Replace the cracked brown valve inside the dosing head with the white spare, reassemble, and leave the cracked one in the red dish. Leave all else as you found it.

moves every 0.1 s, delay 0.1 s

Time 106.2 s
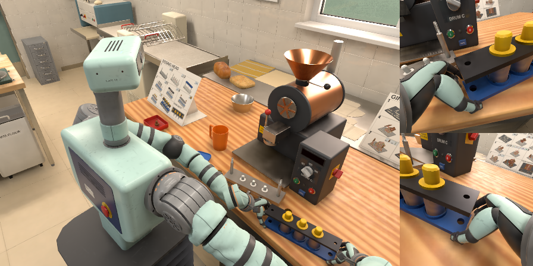C535 R612714378457584534562500579032t513509605i513569606m506537557e553655321 L566714414543584467438500421034t513494604i513431606m505464562e476657454

Rm500500498 Lt502468495i502524495m500500497
R498499500i502470492m500500498 Lt502467493i503528493
R498501500 L499501500t502467492i503530492m500500497
R498502501 L499503500m500500497
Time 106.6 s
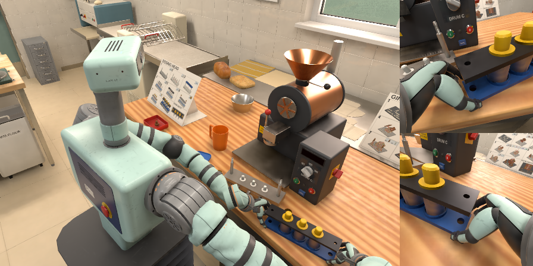C535 R612714378457584534562500579031t514509604i514569606m506537554e553655321 L566714414543584466438500421031t513491604i513431605m505464560e476657454

R498503501 L499504500
R499505500 L500505500m500500497
hold
hold
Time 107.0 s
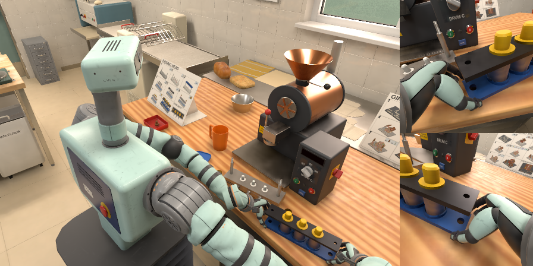C535 R612714378457584534562500579031t514510604i514569606m506537554e553656322 L565714414543584466438500422031t514490604i514430605m505463556e476657454

Lm500500498
hold
R498504501 L500504500
R498499501 L500499500t500469492m500499499
R498494501 L500493501
R498486501 L500486501e503493505
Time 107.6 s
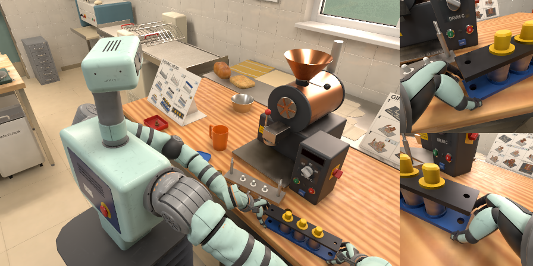C535 R612714378457584534562500579031t514510604i514570606m506537554e553655321 L565714414543584466438500421031t514490604i513430605m505463554e476657454

R497477503 L497479502e503490509
R493473507 L492473507
R490472512 L489473513
R488474518 L488476519e497490525
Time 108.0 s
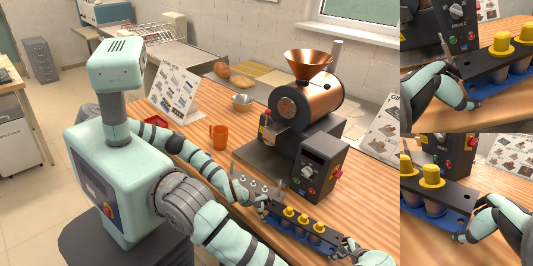C535 R611708380457584534562500579031t513510604i513569605m506537554e552651317 L565707415543584466438500421031t512490604i512430605m505463553e476654459

R487478522 L487479522e496486527
R488479523 L487480523e494488526
R488479522 L487480523e492491525
R486479522500499500500 L486480523e491492524
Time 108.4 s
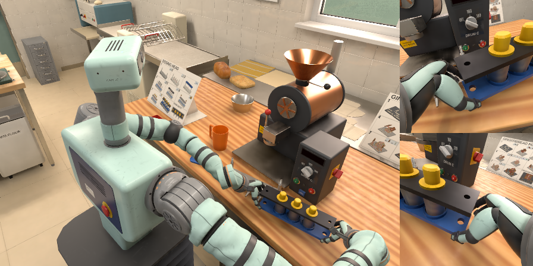C535 R606698389457584533562500579031t513510604i514569606m506537554e553646314 L560698424543584466439500421031t512490604i512430605m505463553e473650472

R486479522 L485480523e490491523
R486479523 L485480522e490489522
R486478523 L486480523e490489521
R487479522 L486480523e488489521
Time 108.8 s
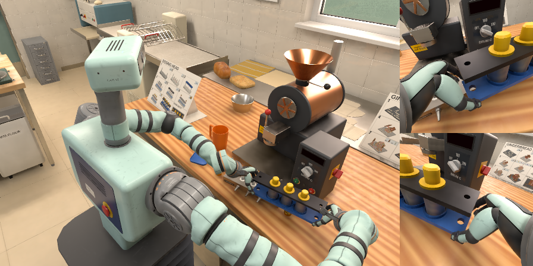C535 R601690399457584533561500579031t513510604i514569606m506537554e555641315 L555690435543584466438500421031t512490604i512430605m505463553e468646483

R487479522 L486479523500500500500e488488520
R486480523 L486480523e487488519
R486481523 L486483523e486489518
R486484523 L486485523e484490517
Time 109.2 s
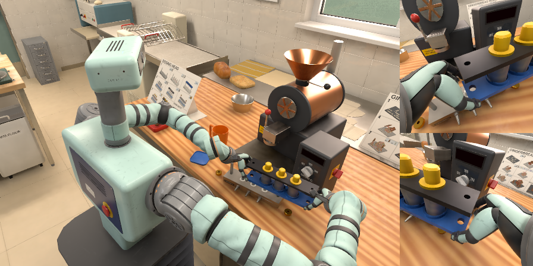C535 R595683410457584533561501579031t513510604i514569606m506537554e558637317 L550682445543584467439500421031t512490604i512430605m505463553e462641493

R486488524 L485488524500499500500e483492516
R485491525t504531492m500501499 L484492525e481493516
R484495526 L484496526e480495516
R484498526 L484499526e478497515
